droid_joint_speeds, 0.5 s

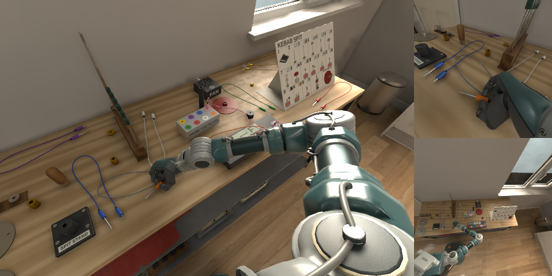R joints 57 57 -89 111 56 -27 53, 460 -53 -1, -19 47 -86, 94 35 -1, 1, tips 18 35 106, 20 57 108, 6 45 63, -10 42 56, -22 42 51. Torso joints 637. Base. Camera 120 -44 595, 57 -33 -76, -51 -86 0

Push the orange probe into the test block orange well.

[0.17, 0.07, 0.07, 0.22, -0.02, -0.31, 0.03, 1.00, -0.003, -0.017, 0.011, -0.003, 0.013, 0.010, 0.000, 0.002, -0.002, 0.001, 0.003, -0.003, 0.000, 0.000, 0.000, 0.000, 0.000, 0.000, 0.000]
